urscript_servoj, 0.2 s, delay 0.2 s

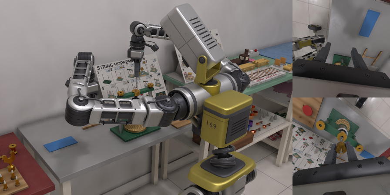R joints 117 4 -88 73 -65 101 -150, 420 36 308, 0 0 -100, -67 74 0, 27. L joints 112 70 -92 109 103 -105 -53, 384 332 231, 0 0 -100, 100 -6 0, 59. Torso joints 325. Base. Camera -699 970 854, 68 -60 -42, -65 -76 3
servoj([2.0393, 0.0741, -1.5375, 1.2803, -1.1381, 1.7659, -2.6218]) # right
rq_move(193) # right
servoj([1.9502, 1.2295, -1.6084, 1.9058, 1.7992, -1.8302, -0.9257]) # left
rq_move(119) # left
set_torso([0.325])
set_base([0.000, 0.000, 0.0000])

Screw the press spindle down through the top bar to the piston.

servoj([2.0245, 0.0615, -1.5453, 1.2767, -1.1499, 1.7506, -2.6182]) # right
rq_move(255) # right
